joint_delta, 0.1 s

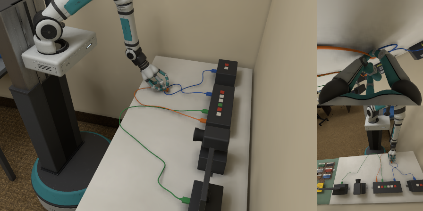R joints -42 52 121 46 -34 -7, 507 265 17, 63 2 -78, 78 2 63, 49, tips 0 28 100, 9 -2 147, 20 28 147, -20 28 147, -8 -2 147. Torso joints 757. Base. Camera 970 -944 1012, -28 70 -66, 93 37 0

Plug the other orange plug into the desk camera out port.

Rt500500500i478502486m500500500r500499500l515500490 B500500500
